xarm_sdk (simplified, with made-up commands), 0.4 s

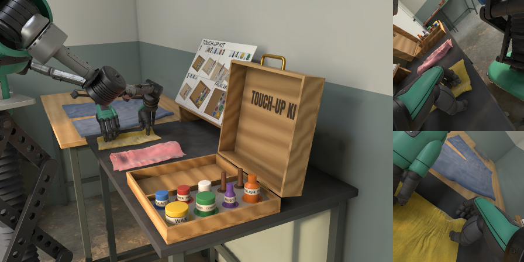R 539 -72 15, 0 -2 -100, 43 90 -1, 45, tips 15 17 124, 21 76 126, 4 77 125, -12 77 121, -27 79 109. L 387 1 15, -1 -2 -100, 39 92 -2, 45, tips 15 -17 124, 21 -77 125, 4 -77 125, -13 -77 122, -27 -79 109. Base. Camera -451 -1261 509, 70 64 -31, 66 -75 -3
right.set_servo_cartesian([539.0, -71.8, 15.3, -179.2, 0.3, 154.7])
right.set_gripper_position(395)
right.move_thumb(15.2, 16.8, 124.2)
right.move_index(20.9, 76.2, 125.6)
right.move_middle(4.1, 76.7, 125.4)
right.move_ring(-12.5, 76.8, 121.4)
right.move_little(-27.3, 79.0, 109.2)
left.set_servo_cartesian([386.9, 0.7, 15.1, -178.9, 0.1, 156.9])
left.set_gripper_position(398)
left.move_thumb(15.2, -16.7, 124.2)
left.move_index(20.6, -76.8, 125.2)
left.move_middle(4.1, -76.5, 125.2)
left.move_ring(-12.5, -76.8, 121.5)
left.move_little(-27.2, -79.2, 109.1)
base.move(0.0, 0.0, 0.0)

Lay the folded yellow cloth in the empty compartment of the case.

right.set_servo_cartesian([537.0, -77.3, 13.3, -179.0, 0.2, 154.7])
right.set_gripper_position(136)
right.move_thumb(15.2, 30.9, 124.3)
right.move_index(20.9, 61.6, 125.4)
right.move_middle(4.1, 61.8, 125.4)
right.move_ring(-12.5, 62.3, 121.5)
right.move_little(-27.3, 64.3, 109.3)
left.set_servo_cartesian([384.8, -4.2, 13.3, -178.9, 0.1, 156.9])
left.set_gripper_position(137)
left.move_thumb(15.1, -30.6, 124.5)
left.move_index(20.8, -62.3, 125.3)
left.move_middle(4.1, -61.9, 125.3)
left.move_ring(-12.6, -62.4, 121.6)
left.move_little(-27.3, -63.4, 109.2)
base.move(0.0, 0.1, 0.0)
